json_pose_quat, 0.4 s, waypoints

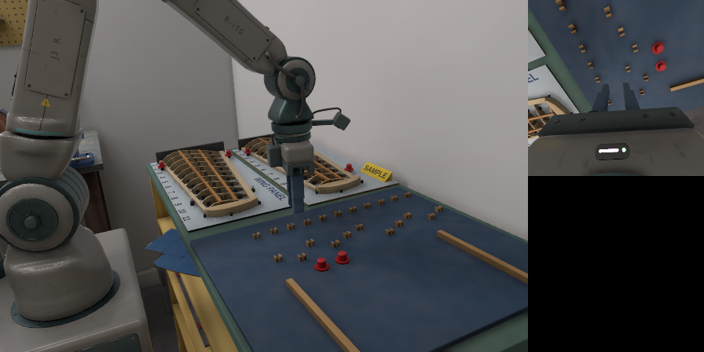R 465 -40 86, 1 0 -100, -24 -97 0, 25. Base. Camera 161 -663 387, 34 88 -34, 92 -39 -7
{"arm": {"position": [0.465, -0.040, 0.086], "rotation": [0.000, -0.993, 0.121, -0.004], "gripper": 0.025}, "base": [0.000, 0.000, 0.000]}

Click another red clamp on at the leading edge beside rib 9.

{"arm": {"position": [0.454, -0.148, 0.063], "rotation": [0.001, -0.993, 0.121, 0.001]}}
